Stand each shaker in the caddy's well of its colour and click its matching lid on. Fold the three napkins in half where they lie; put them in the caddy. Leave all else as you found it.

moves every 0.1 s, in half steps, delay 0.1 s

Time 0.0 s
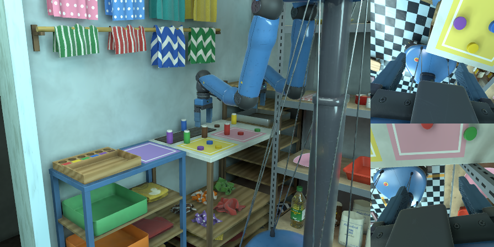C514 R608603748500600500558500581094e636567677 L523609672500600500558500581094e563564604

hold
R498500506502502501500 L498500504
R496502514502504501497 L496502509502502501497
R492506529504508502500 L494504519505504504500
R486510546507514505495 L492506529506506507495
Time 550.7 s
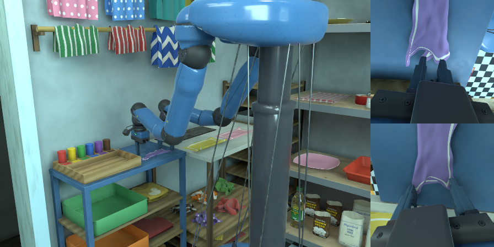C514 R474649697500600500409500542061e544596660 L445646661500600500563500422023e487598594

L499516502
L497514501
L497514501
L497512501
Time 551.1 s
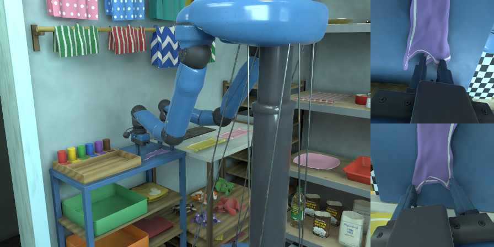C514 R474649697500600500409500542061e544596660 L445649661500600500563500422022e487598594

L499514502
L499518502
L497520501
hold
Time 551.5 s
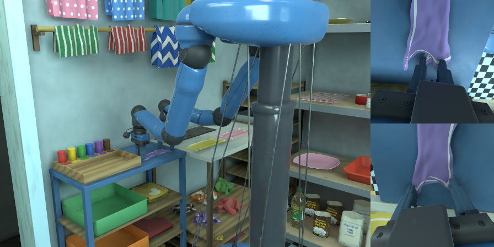C514 R474649697500600500409500542061e544596660 L445649661500600500563500422023e487598594

L497522501498500499504
L497522503498498499500
L497522503500496500500
L497522503500496500500
L498522499498496499504
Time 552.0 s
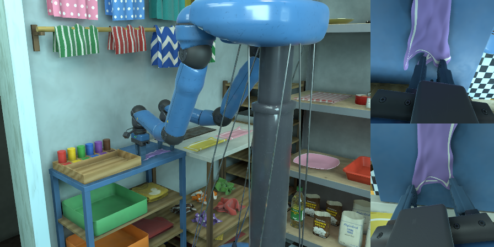C514 R474649697500600500409500542061e544596660 L444649661500600501564501423026e487598594

L497522501498496499500
L498522499498496499500
L497522501500494500500
L497522501498494499504
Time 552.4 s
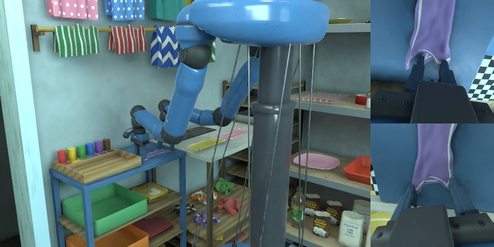C514 R474649697500600500409500542061e544596660 L444649661500600500566500425029e487598595

L497522501498494499500
L498522499
L497522501498496499500
L497522501498494499504
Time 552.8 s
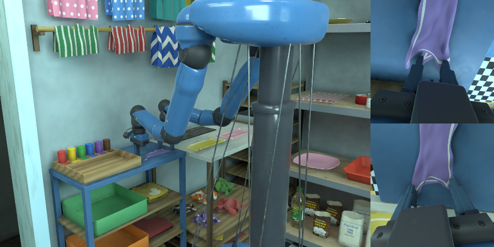C514 R474649697500600500409500542061e544596660 L444649662500600500568500427033e486598595

L496522500500494500500
L496522500498494499500
L496522500498494499500
L496522498500494500504
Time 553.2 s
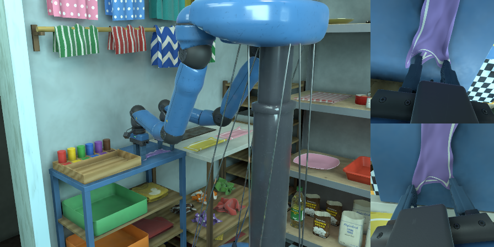C514 R474649697500600500409500542061e544596660 L444649662500600500571500430036e486597595

L494522499
L496522498498496499500
L496522498497494501500
L496522498497494501504
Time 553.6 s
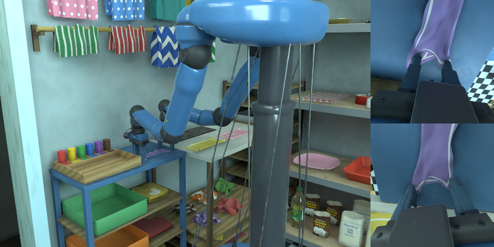C514 R474649697500600500409500542061e544596660 L443649662500600501573500432040e486597595

L494522499498494499500
L496522498498494499500
L494522498
L494522498498496499504
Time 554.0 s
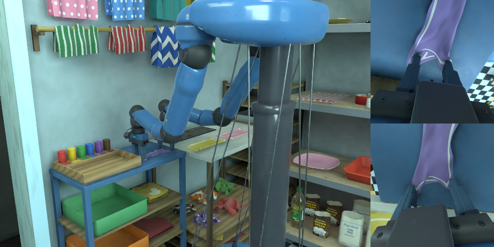C514 R474649697500600500409500542061e544596660 L443649662500600500576500435043e486597596

L494522498500494500500
L494522498498494499500
L494522498498494499500
L494522498497494501504
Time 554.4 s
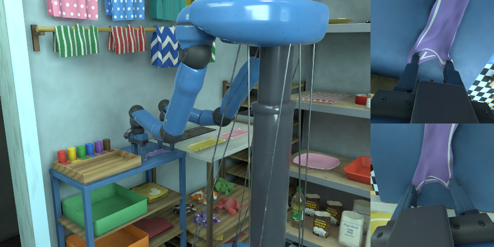C514 R474649697500600500409500542061e544596660 L442649662501600500577500437046e485597596

L494522498497494501500
L494522498498494499500
L494522498498494499500
hold
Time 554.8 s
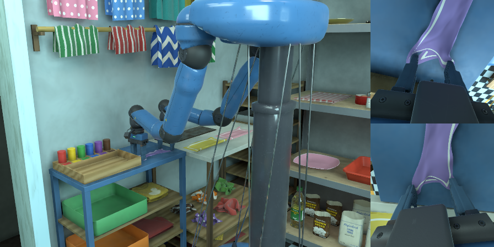C514 R474649697500600500409500542061e544596660 L442649663501600500580500440050e485597596

L495522496498496499500
hold
hold
L497516497
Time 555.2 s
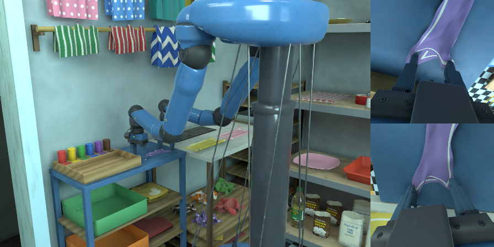C514 R474649697500600500409500542061e544596660 L442649663500600500581500441050e485597596

L497510497500500500500
L497502497
L497496497
L496490500
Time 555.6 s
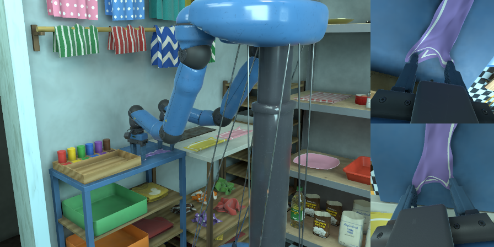C514 R474649697500600500409500542061e544596660 L442649662500600501581500441050e485597596

L497486503500500500509
L499480508500506500500
L501476513498514499517
L500486515498516499500
